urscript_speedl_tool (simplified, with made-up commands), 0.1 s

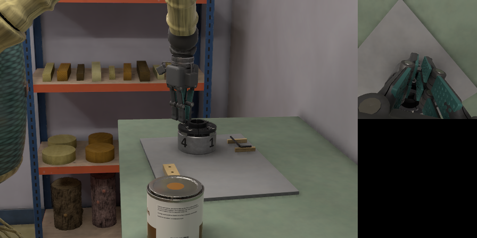R 15 420 1458, 0 100 0, 75 0 66, 9. Base. Camera 517, 0 29 96, 100 -2 0

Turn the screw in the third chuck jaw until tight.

speedl(in_tool([-0.001, 0.045, 0.000, -0.02, 0.00, 1.98]), a=5)
rq_move(241)
set_base([0.000, 0.000, 0.00])
